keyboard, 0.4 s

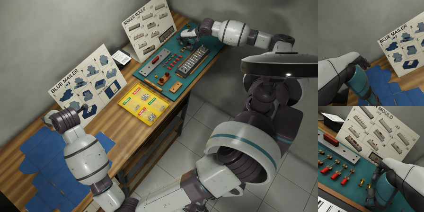R 223 1300 1325, -1 100 0, -79 -1 61, 16, tips 24 32 133, 26 84 135, 9 54 93. L -410 1078 554, 0 100 0, 86 0 -52, 119, tips 21 13 152, 30 -130 154, 6 -130 154. Base. Camera 1342, 3 84 54, 100 -3 0

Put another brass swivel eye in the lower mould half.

R> f13 e1 j1 x1
